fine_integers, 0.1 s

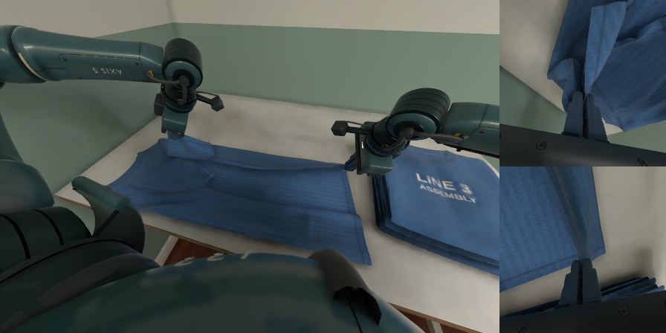R 503 -91 65, 38 8 -92, 90 20 39, 3. L 368 376 123, 5 51 -86, -86 -42 -30, 3. Base. Head 24 46. Camera 103 32 388, 64 28 -72, 40 -91 0
50310,-9054,6517,17894,22294,4477,265,36770,37589,12307,-22837,13133,2935,293,0,0,0,4165,8011

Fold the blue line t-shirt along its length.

51730,-9827,6578,18064,22129,4434,537,38955,37001,12350,-22696,13354,2863,597,-1243,-90,170,4164,8010
